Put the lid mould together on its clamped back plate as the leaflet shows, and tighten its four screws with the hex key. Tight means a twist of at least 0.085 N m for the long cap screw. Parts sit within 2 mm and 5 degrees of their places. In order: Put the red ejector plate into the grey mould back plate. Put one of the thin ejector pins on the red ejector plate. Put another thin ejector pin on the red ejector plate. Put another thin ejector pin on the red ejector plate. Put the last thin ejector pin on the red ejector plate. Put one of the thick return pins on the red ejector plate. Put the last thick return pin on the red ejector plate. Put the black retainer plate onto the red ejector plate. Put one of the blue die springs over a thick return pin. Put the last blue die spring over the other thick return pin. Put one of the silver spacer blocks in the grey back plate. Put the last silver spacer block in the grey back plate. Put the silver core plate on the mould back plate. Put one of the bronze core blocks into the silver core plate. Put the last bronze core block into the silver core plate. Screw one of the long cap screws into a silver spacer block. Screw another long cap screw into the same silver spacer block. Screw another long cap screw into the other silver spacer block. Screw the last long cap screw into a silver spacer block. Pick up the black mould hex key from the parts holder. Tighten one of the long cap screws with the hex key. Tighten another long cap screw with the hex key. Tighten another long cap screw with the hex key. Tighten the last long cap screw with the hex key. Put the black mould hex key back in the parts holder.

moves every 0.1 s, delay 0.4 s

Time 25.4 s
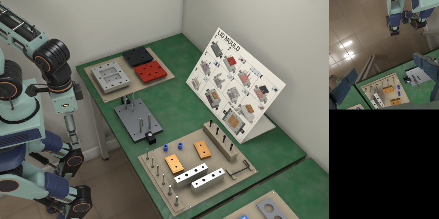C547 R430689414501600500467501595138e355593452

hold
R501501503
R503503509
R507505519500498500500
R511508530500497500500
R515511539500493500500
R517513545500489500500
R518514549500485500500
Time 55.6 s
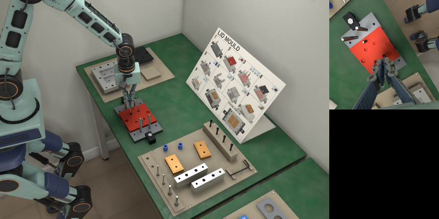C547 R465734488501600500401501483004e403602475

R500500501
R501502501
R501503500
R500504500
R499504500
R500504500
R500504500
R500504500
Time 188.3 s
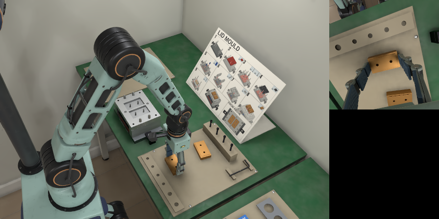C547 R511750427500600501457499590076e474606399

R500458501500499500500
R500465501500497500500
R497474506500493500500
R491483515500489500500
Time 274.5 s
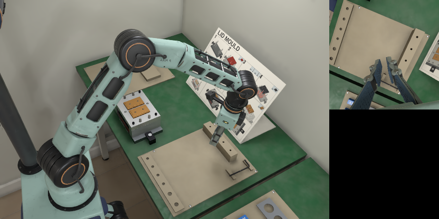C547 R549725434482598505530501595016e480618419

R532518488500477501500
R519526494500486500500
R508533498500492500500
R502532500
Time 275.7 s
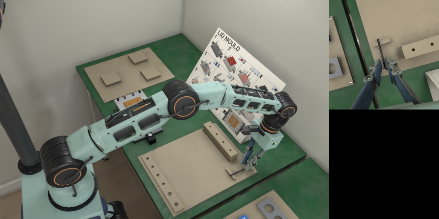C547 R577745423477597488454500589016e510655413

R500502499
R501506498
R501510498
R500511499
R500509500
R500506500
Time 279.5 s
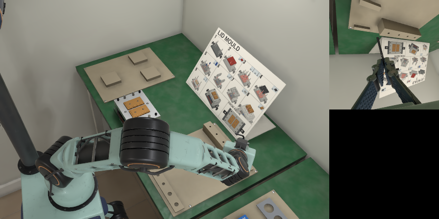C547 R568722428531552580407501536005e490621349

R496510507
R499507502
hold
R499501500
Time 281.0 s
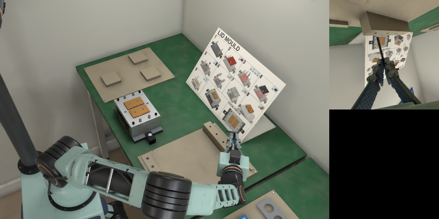C547 R564728436520526595402500521005e501646335

R500501500
R500502500
R500503500
R500504500
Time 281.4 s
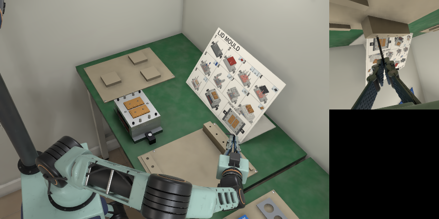C547 R564729434520525595402500521005e501647334

R500505500
R500505500
R500505500
R500505500
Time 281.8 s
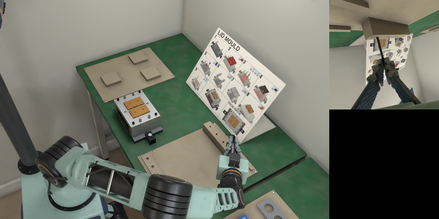C547 R564730434520525595402500521005e501648334

R500505501499500499500
R500505501
R500505500
R500506500
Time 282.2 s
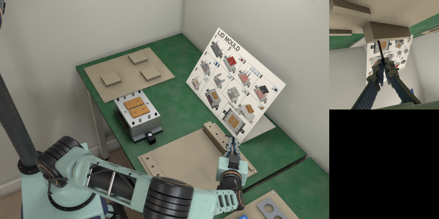C547 R564732434520525595402500521005e502650333

R500506500
R500505500
R500505500
R499505500
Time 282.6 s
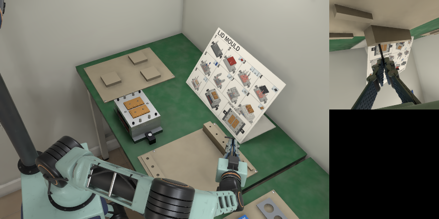C547 R564735434520526594402501521005e502651333

R499505500
R499505500500500499500
R500506500
R500505500500500499500
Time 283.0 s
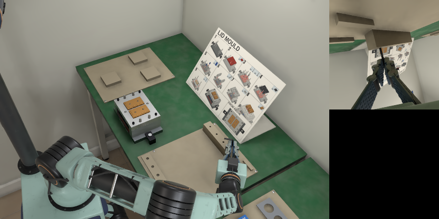C547 R564737435520526594402502521005e503653333

hold
hold
R500500500500500500510
hold
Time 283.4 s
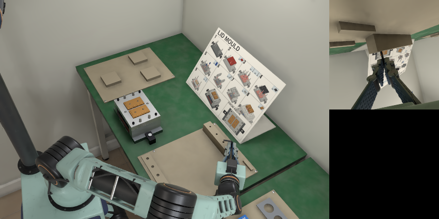C547 R563739435521526594402503521005e504655333

hold
hold
hold
R499499497499500500500
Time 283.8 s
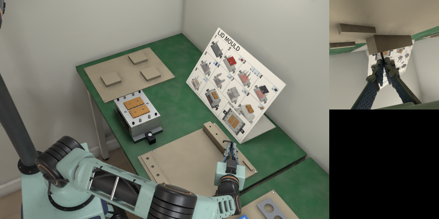C547 R563740435521526594402503521012e504656332

R498498493
R498496490493500502500
R498494491484500504500
R498492494479500505500
R498491496477500505500
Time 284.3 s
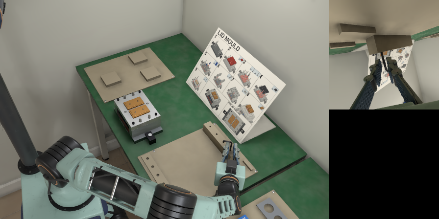C547 R563740434521526594402503521016e503655332

R500490498477500505500
R500489500477500506500
R501489502477500506500
R501489503477500505500
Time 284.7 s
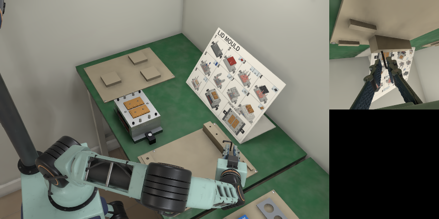C547 R562737430520545587402503521016e500639340

R501489503477506509500
R501489504478515514500
R502490505480525517500
R503492505482534518500
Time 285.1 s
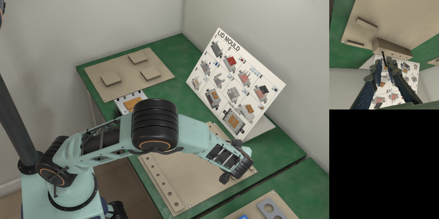C547 R562732430515573567402502520016e494619363

R502494507483539517500
R502498509482542514500
R503500511481545512500
R503502511486548509500
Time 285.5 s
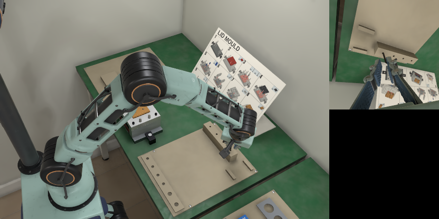C547 R563727432510592538409493541016e487612388

R502503509491548505500
R501502504495541502500
R500501502498531500500e496507514
R500501500500517500500
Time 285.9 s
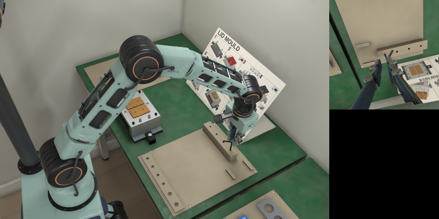C547 R564725436503599510454493588016e485617410

hold
hold
hold
R499500500
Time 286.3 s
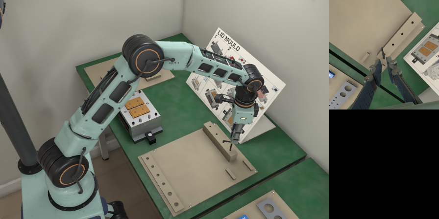C547 R564726438501600500513500599016e485622420

hold
hold
R498504500500499498500
R497509501500498496500
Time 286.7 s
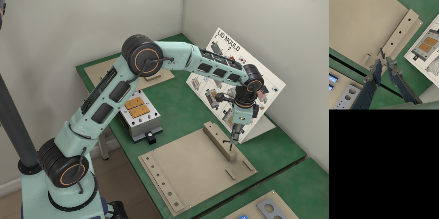C547 R564726438501600500518500598016e485623420

R497515501
R499519500500499498500
R501517499500500499500
R501510500
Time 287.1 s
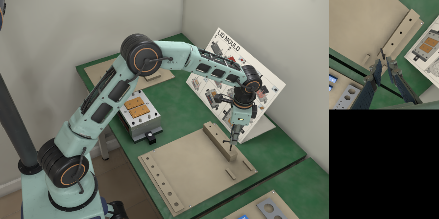C547 R564727438503600500517499599016e484622420

hold
hold
hold
R500500500500500500484
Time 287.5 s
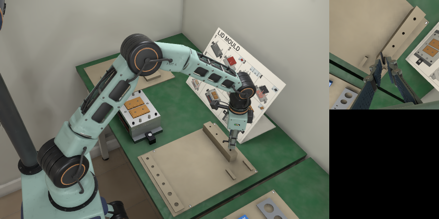C547 R563734438505600500516499599016e484623421

hold
hold
hold
hold
hold
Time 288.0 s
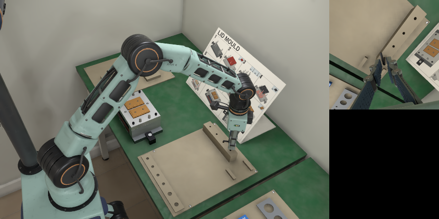C547 R563735438505600500516499599015e484623422

hold
hold
R501498499500500503500
R503494499501500505500
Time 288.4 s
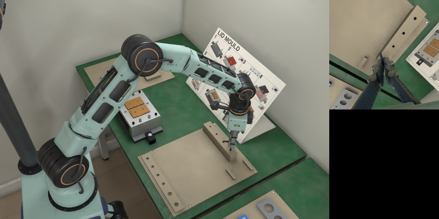C547 R564735439505600500516499599004e484623422

R503491499501500504500
R501486500
R500475500500500500500
R500464501500498500500
R498458502500491500500
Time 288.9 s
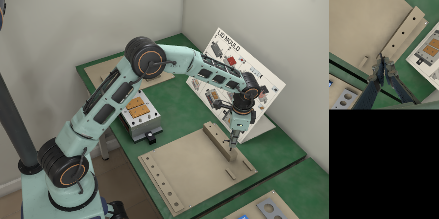C547 R564733438501600501516499599004e486625421

R494458504500482501500
R485466508500469501500
R477477512500457501500
R471487515500451501500e483484494
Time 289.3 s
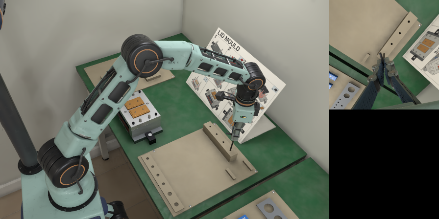C547 R564721438500600502513498599004e485621419

R469494516500449501500
R469499517500449501500
R470500516500450501500
R469500516500449501500
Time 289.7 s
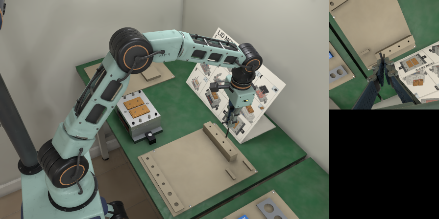C547 R557708442500600501462499592004e479614414

R470499515500450500500
R470499515500450500500
R469500516501449501500
R469500517501449501500
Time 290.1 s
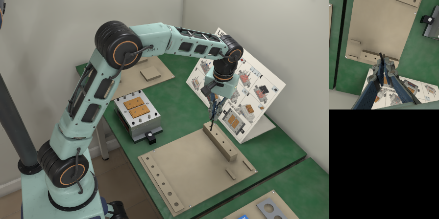C547 R543707449499600500408499540004e472608411

R469500516500449500500
R470500516500450500500
R469500516501449501500e489495497
R469500515501449501500
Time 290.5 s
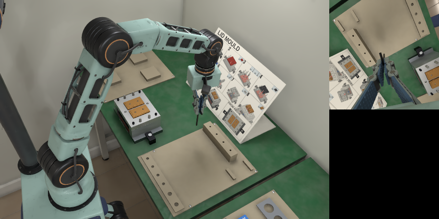C547 R530707456500600499407499465004e467604408

R469499516501449501500
R469500516501450501500
R468501517501451501500
R466501518501459501500
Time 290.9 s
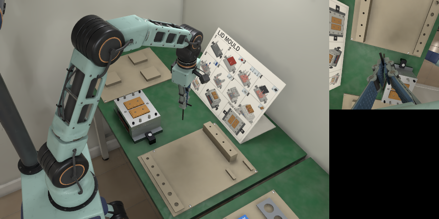C547 R516707463501600499458500409004e462601405

R466503518500470501500
R473507515500484500500
R481510510
R490510505501499501500
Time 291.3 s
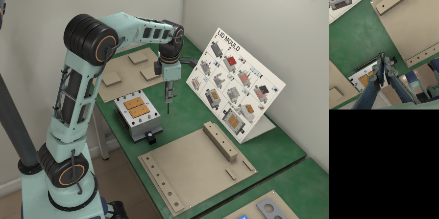C547 R502707470501600500530500405004e459600404

R496508501
hold
hold
hold
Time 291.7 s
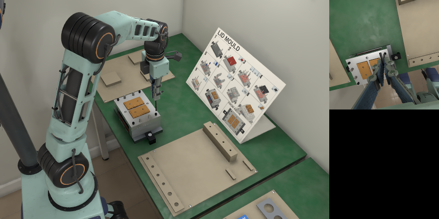C547 R491711476501600500549500413004e457600406

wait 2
R502501497499496500500
R504501495499493500500
R503502496500494500500
R501502498
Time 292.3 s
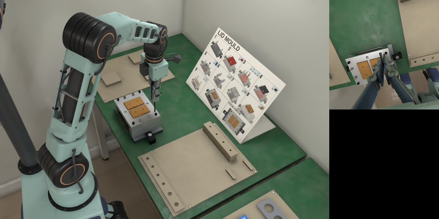C547 R491712476500600501549501413004e457600406

R500504500
R500505500500501500500
R500504500499506500500
R500502500499514500500
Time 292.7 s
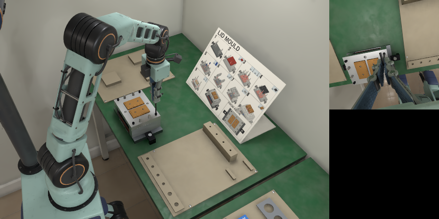C547 R492712474500600500555500417004e458600406

R500502500499531500500
R500502500500548499500
R500502500499557499500
R501502500499558499500
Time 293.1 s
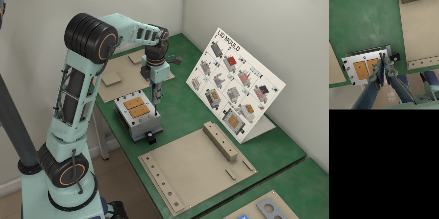C547 R492714474500600500553500415004e458600406

R501502500499558499500
R501502500499559499500
R501502500498558499500
R501502500498559499500e491501510
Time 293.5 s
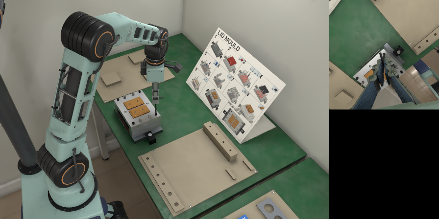C547 R492714475500600500492500400004e456600408

R501502499498558499500
R501502499499559499500
R501502498499558499500
R500502498498559499500
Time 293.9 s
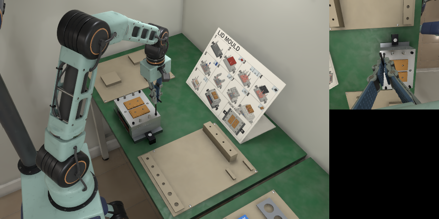C547 R492714475500600500418500442004e454600410

R500502499498558500500
R500502498498558500500
R500502498499559500500
R499502498499559500500
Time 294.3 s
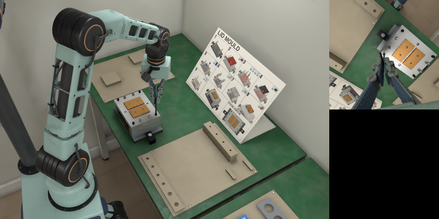C547 R492714475500600500403500525004e450600412

R499502499499559500500
R499502499498559500500
R499502499498558500500e490502508
R499502499499558500500
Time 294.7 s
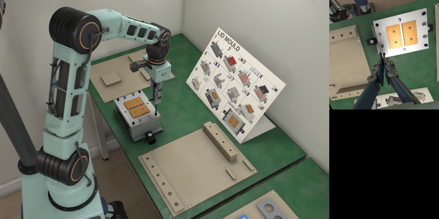C547 R493714475499600500457500590004e448601414

R498502499499558499500
R498502499499559499500
R499502499499558500500
R499502500499554500500
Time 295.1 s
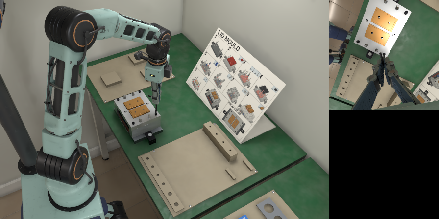C547 R493714475498600500542501591004e444601417

R499501500499534500500
hold
hold
hold
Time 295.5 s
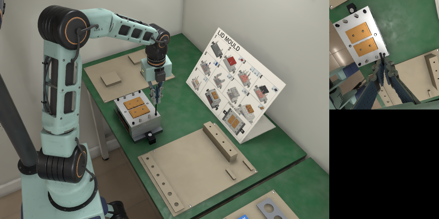C547 R492714474499600501596501526004e440601418

R500501500500496500500
R500500500500492500500
R500498500500494500500
R500495500500494500500
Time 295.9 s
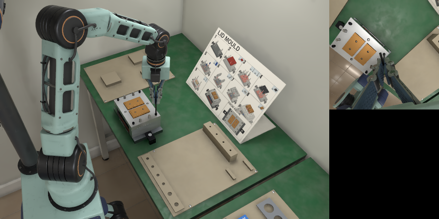C547 R492714474499600501600501497004e439601419

R500495500500482501500
R500497500500466501500
R500499500501453501500
R500499500501446501500
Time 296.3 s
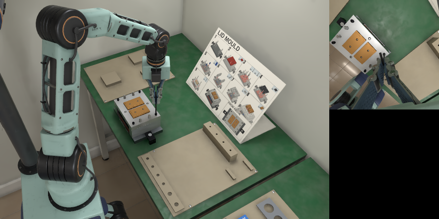C547 R492714474499600501600501504004e439601419

R500500500501444500500
R500500500501443500500e505499497
R500500499500443501500
R501500499500443501500
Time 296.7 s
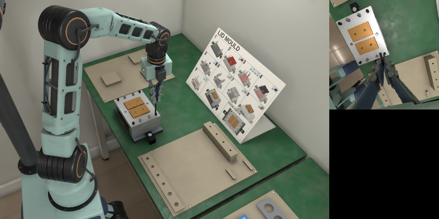C547 R492712474498600500587501549004e441601417

R502500499500442501500
R502500499501443501500
R502500500501443501500
R502500501501442500500
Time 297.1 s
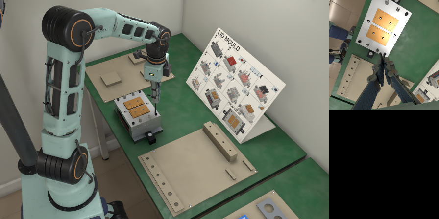C547 R492712474498600500520501598004e444600415

R502500502501442500500
R502500502500443501500
R502500502500443501500
R501500503501443501500e504501499
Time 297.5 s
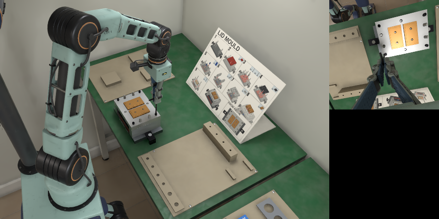C547 R493712474498600499438500579004e448600413

R500500503501443500500
R499500504501443500500
R499500504500442500500
R498500503500443501500
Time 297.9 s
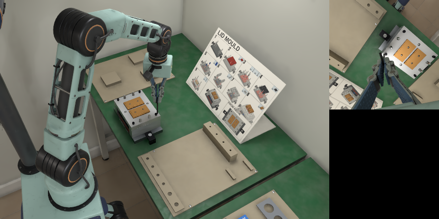C547 R494712475500600498400500503004e452600412

R497501502500443501500
R496500501501442501500
R495500500501443501500
R496500500501446501500
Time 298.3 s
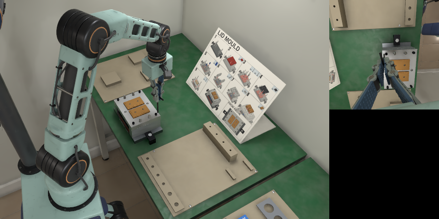C547 R494712476501600499434500425004e454600411

R497500500501459500500
R498500499500473500500
R499500499500488500500
R500500500500496500500
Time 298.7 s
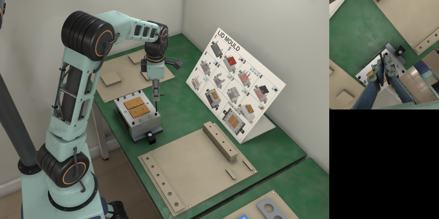C547 R492712477501600500514500401004e456600408

hold
hold
R501500496500498501500
R502500493500497502500
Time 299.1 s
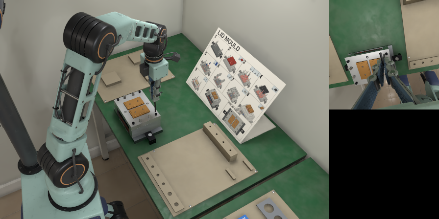C547 R491712476501600501555500416004e458600407

R502501494500498501500
R501502498
R500504500
R500505500
